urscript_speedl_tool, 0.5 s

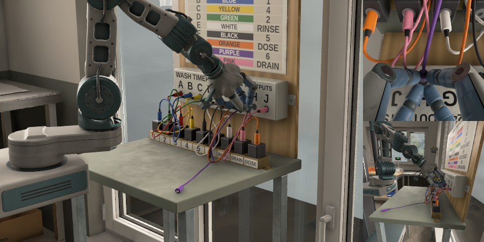R 177 355 1724, 55 67 50, -13 -52 84, 11, tips 0 -19 157, 18 0 157, 0 11 154, -11 0 154. Base. Camera 523, -1 23 97, 100 2 0

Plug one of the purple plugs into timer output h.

speedl(in_tool([-0.007, 0.006, 0.011, 0.00, 0.00, 0.00]), a=5)
rq_move(255)
set_thumb([0.000, 0.002, -0.001])
set_index([-0.003, 0.000, -0.002])
set_middle([0.000, 0.000, 0.000])
set_ring([0.000, 0.000, 0.000])
set_base([0.000, 0.000, 0.000])
